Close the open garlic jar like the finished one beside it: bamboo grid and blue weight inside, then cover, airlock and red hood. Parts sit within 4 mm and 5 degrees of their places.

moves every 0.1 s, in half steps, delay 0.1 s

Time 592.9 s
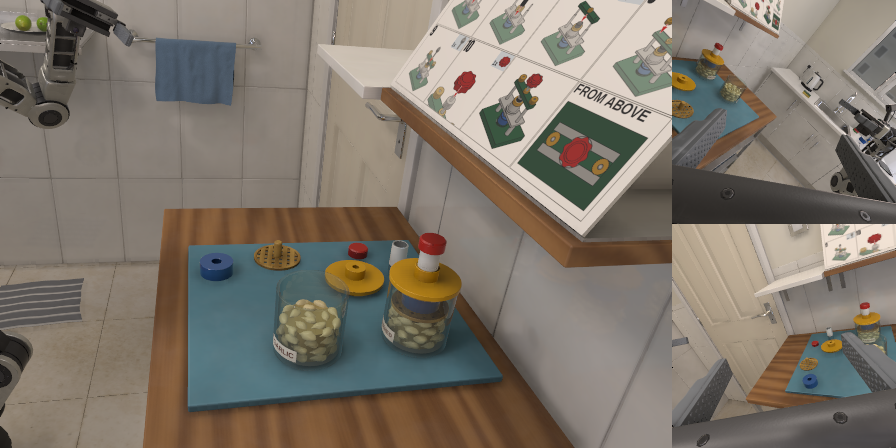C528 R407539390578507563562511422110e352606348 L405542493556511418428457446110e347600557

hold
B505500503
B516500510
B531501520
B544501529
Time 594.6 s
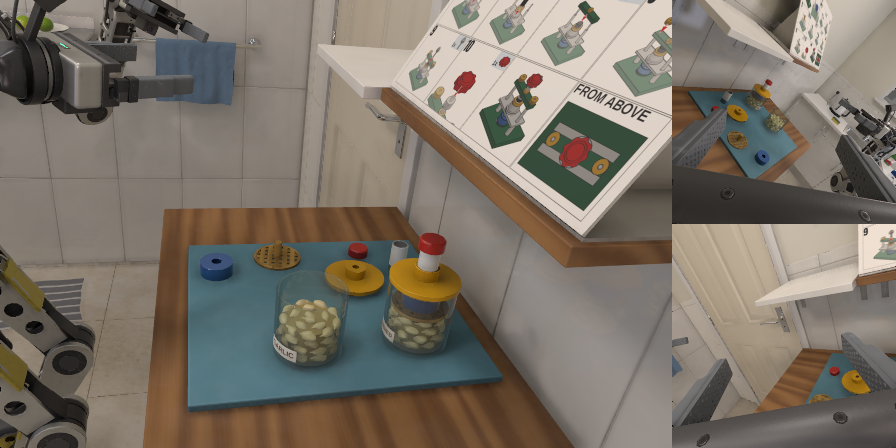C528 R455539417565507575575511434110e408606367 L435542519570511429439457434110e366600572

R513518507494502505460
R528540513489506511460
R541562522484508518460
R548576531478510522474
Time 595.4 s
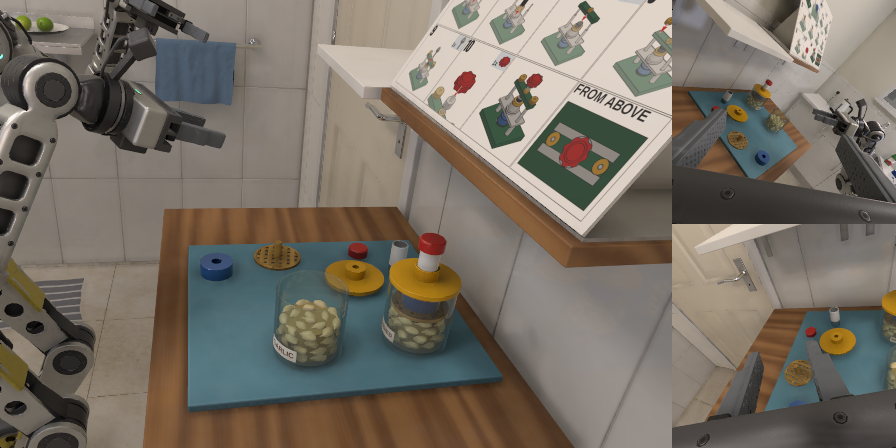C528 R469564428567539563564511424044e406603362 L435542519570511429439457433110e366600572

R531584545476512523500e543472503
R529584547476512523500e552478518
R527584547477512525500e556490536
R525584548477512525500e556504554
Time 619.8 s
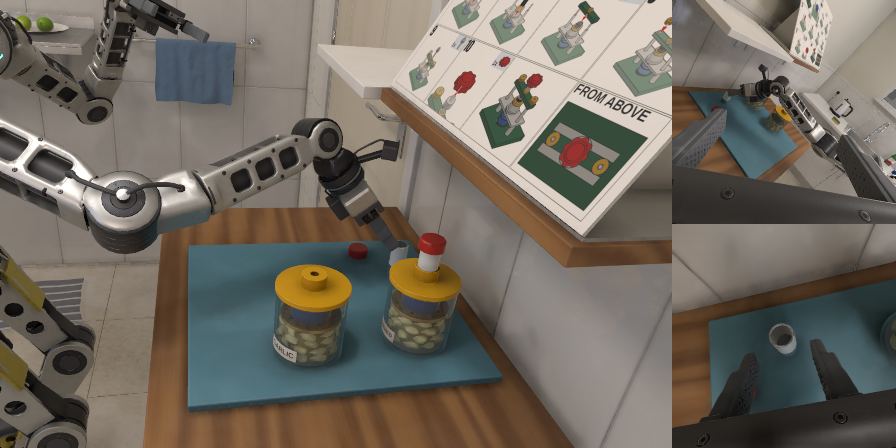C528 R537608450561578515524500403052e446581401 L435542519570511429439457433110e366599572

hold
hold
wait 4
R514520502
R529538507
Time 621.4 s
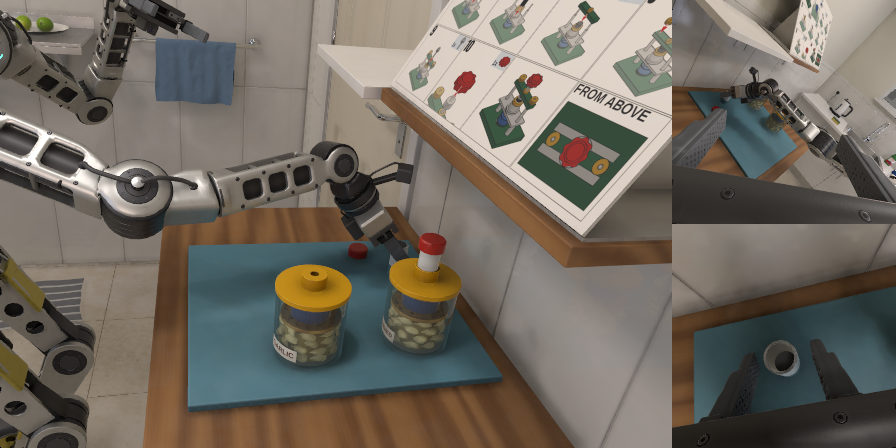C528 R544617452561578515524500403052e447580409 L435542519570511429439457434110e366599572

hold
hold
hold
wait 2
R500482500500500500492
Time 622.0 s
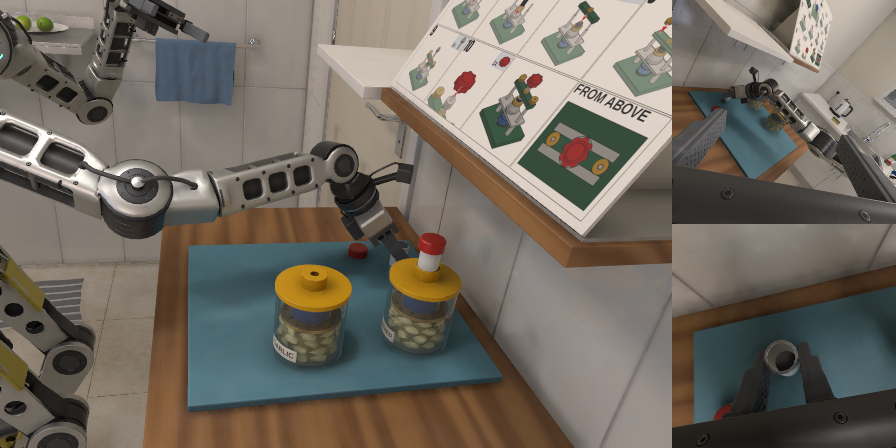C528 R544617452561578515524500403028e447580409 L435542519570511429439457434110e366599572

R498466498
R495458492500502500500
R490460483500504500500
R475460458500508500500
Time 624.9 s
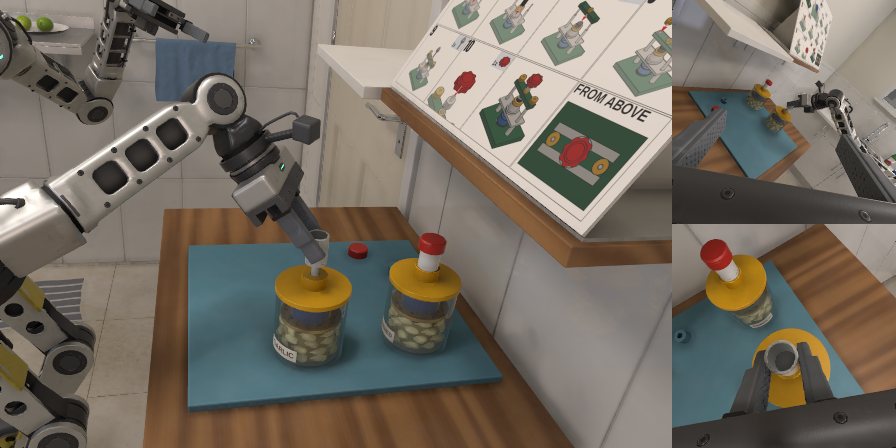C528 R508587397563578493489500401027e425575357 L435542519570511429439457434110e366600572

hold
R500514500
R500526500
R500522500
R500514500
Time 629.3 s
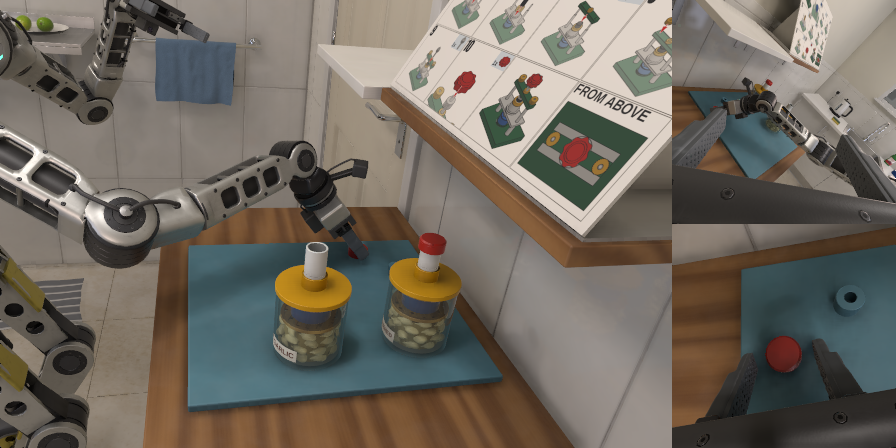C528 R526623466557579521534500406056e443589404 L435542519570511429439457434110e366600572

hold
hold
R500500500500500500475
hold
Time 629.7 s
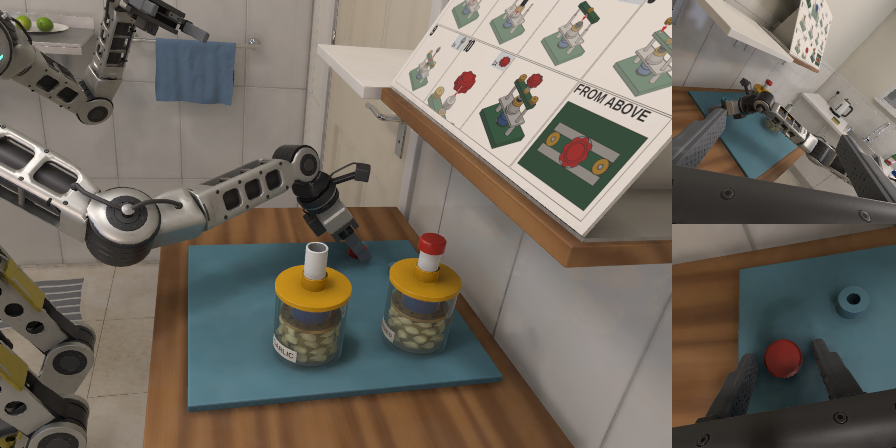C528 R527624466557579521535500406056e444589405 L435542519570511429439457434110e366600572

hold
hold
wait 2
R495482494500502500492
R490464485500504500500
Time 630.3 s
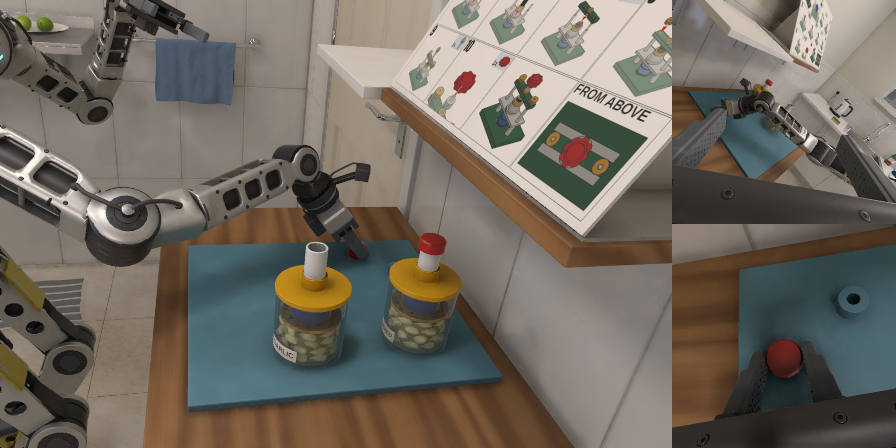C528 R527624466557579521534500406036e444589405 L435542519570511429439457434110e366600572

R480448462500510500500
R469440441500516500500e492498449
R464436425500518500500e488498441
R463438420500518502500
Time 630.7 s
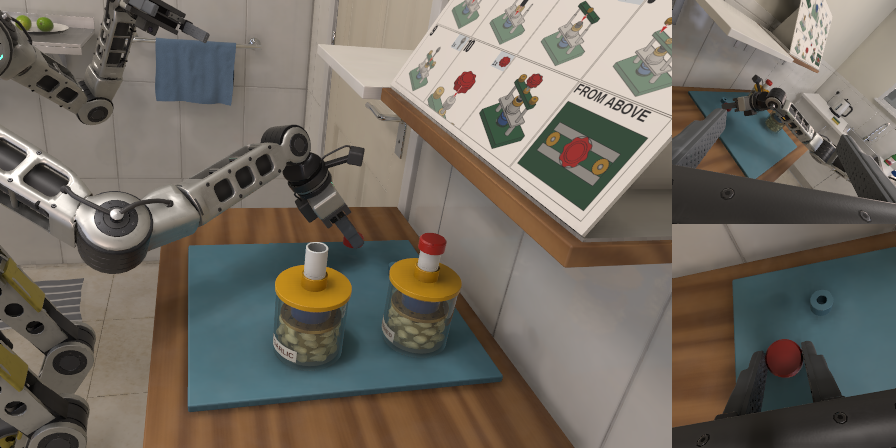C528 R523613458559579517527500404035e443588397 L435542519570511429439457434110e366600572

R467440415500518502500
R468442413498518500500
R470442413498518500500
R474442410500518502500
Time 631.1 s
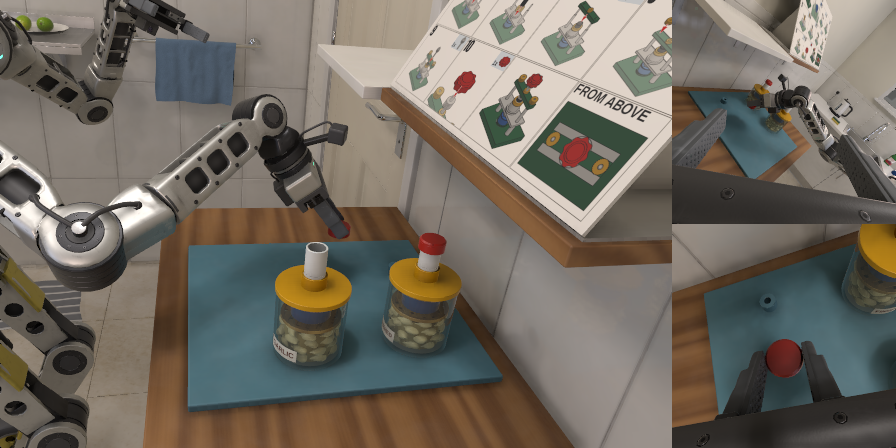C528 R515600440561579509514500401035e440585383 L435542519569511429439457434110e366600572

R478444408500518502500
R480446408500518500500
R482448405500518500500
R486454405500516500500
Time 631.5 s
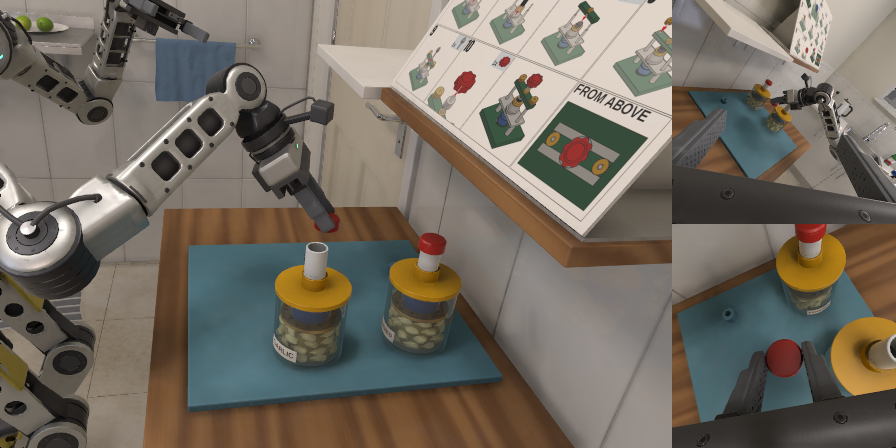C528 R510587420562579501501500400035e435579371 L435542519569511429439457434110e366600572

R491464415500514500500
R494476426498510502500
R499498450
R499518472500502500500
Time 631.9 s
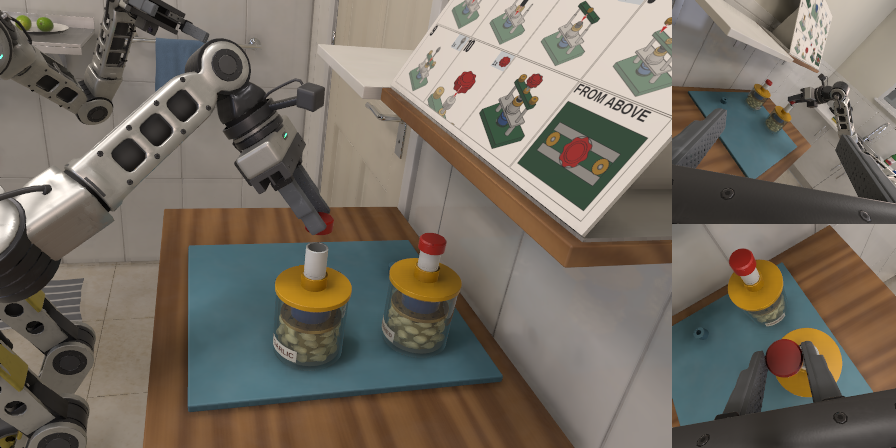C528 R507579401561579494490500400035e430574361 L435542519570511429439457434110e366600572

R501516488
hold
hold
hold
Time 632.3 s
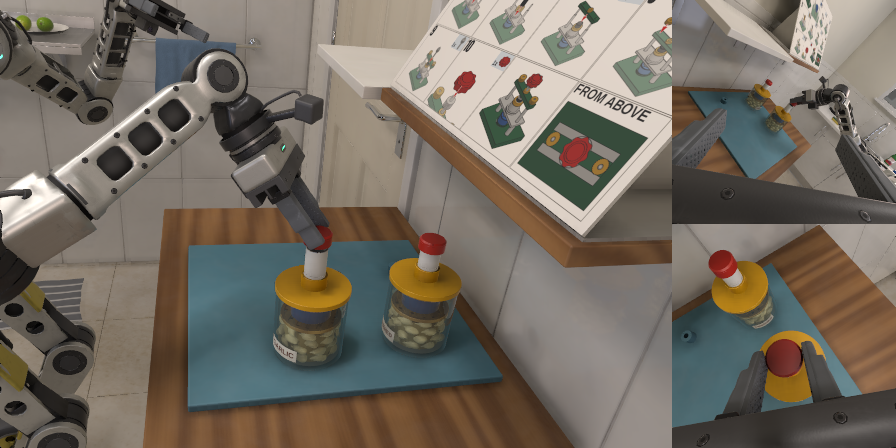C528 R507581397561579493489500401035e427573359 L435542519570511429439457434110e366600572

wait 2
R500504502
R500508502
R500510500
R500508498
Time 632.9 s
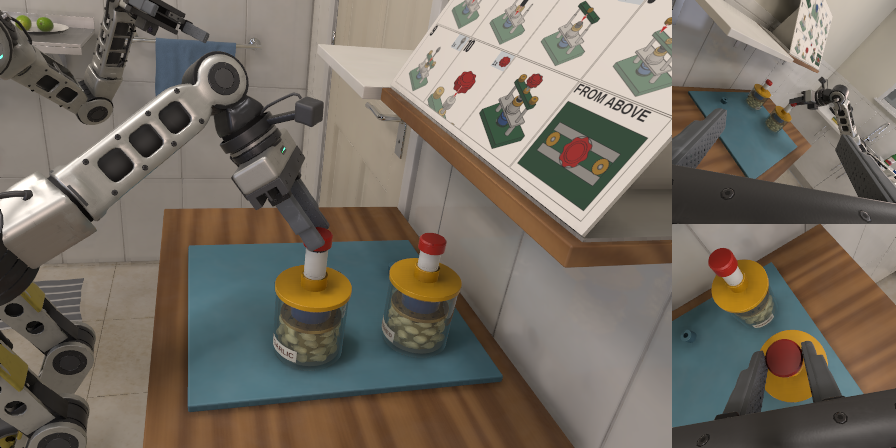C528 R508582397561579494489500401035e427574359 L435542519570511429439457434110e366600572

R500506500
R500506500
R500506500
hold
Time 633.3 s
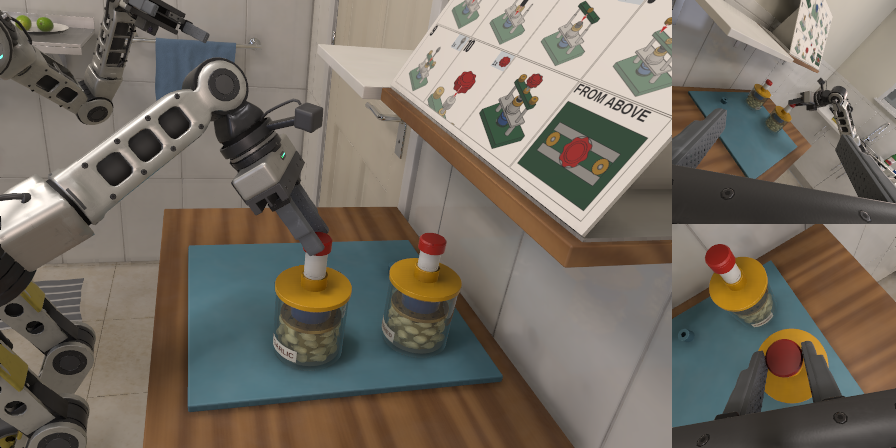C528 R508584397561579494489500401035e426574358 L435542519570511429439457434110e366600572

hold
hold
R500508500
R500516500
R500514500
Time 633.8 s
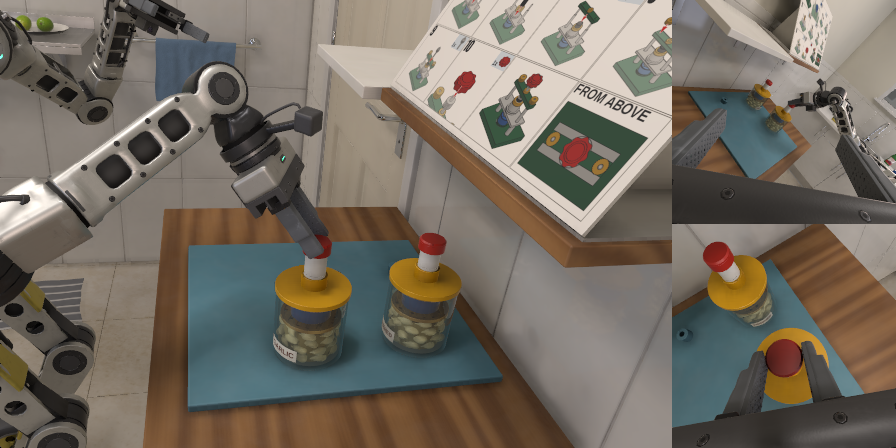C528 R508585397561579494489500401035e426574358 L435542519570511429439457434110e366600572

hold
hold
R500502500500500500515
hold
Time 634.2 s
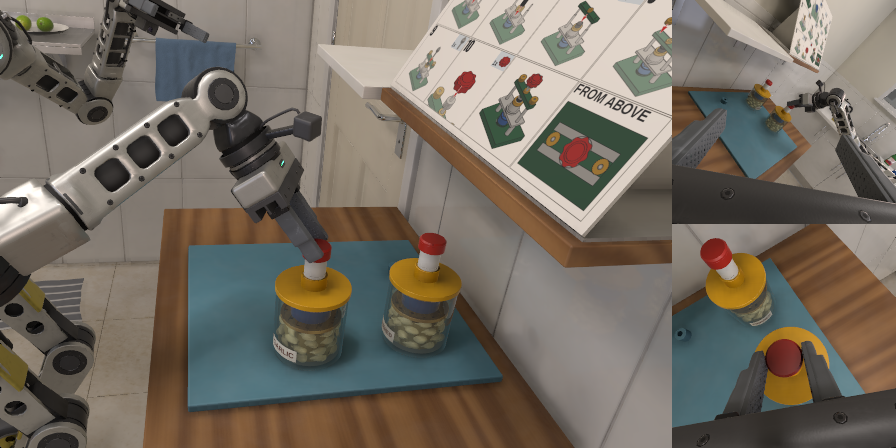C528 R508586397561579493489500401039e425575358 L435542519570511429439457434110e366600572

hold
hold
R494492501
R486476502
R474456503
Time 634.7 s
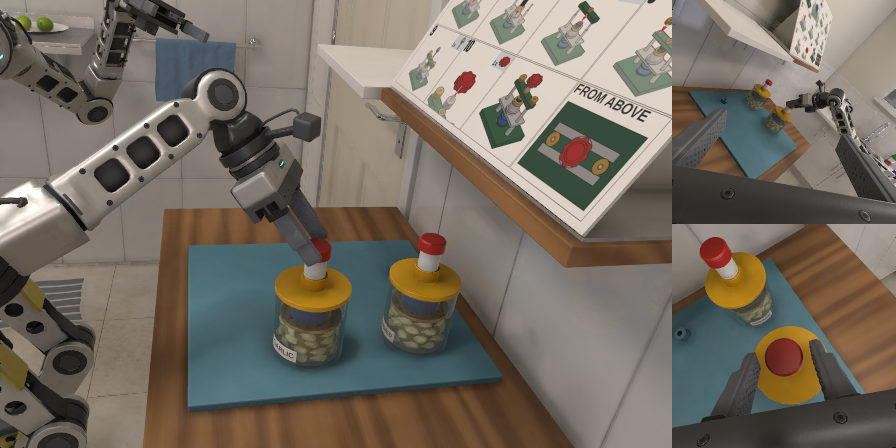C528 R507586397561579494489500401050e425575357 L435542519570511429439457434110e366600572

R460436504
R452424505500500500530
R452422505
R460436504e503462494
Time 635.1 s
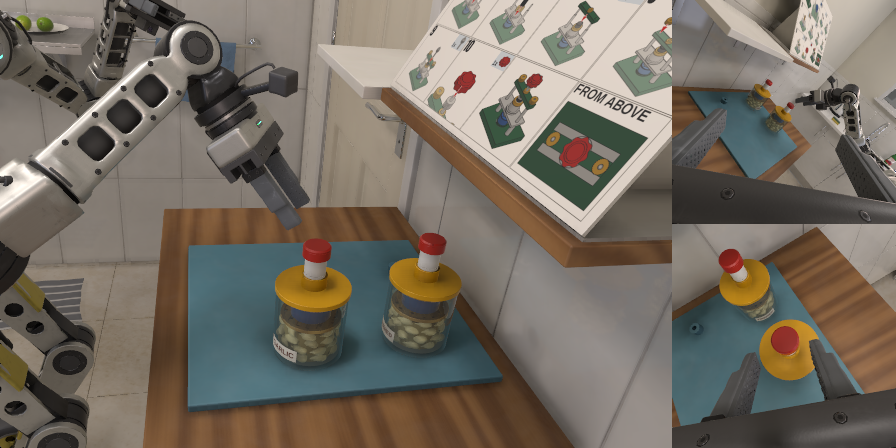C528 R499573398561579494489500401060e426570357 L435542519570511429439457434110e366600572

R472456503e497460488
R484474500500500502500e497476492
R494490501
hold
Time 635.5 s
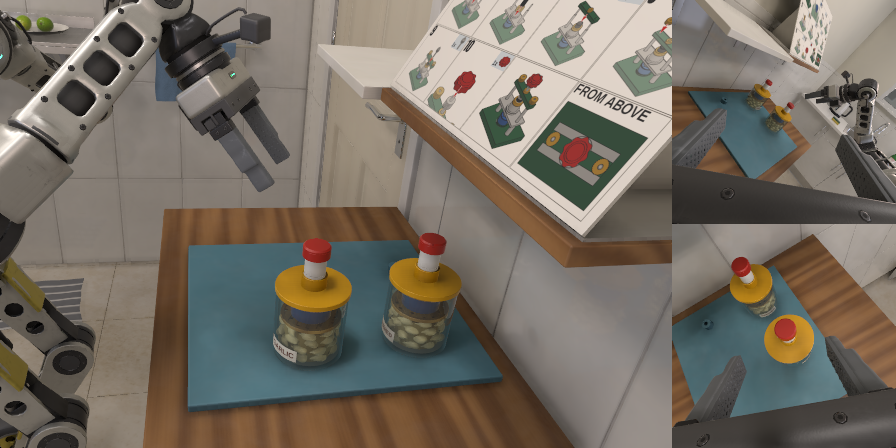C528 R492562398561579493489500401080e426563355 L435542519570511429439457434110e366600572

hold
hold
hold
hold
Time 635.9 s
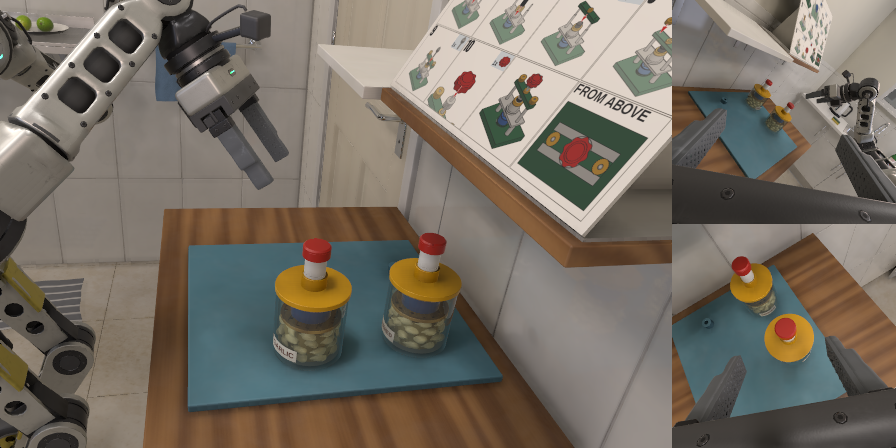C528 R492562399561579494489500401080e427563356 L435542519570511429439457434110e366600572

hold
hold
hold
hold
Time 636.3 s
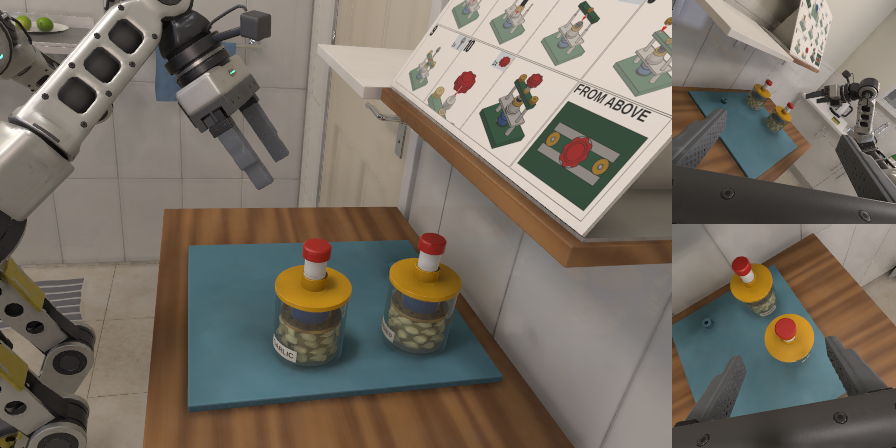C528 R492562399561579494489500401080e427563356 L435542519570511429439457434110e366600572

done
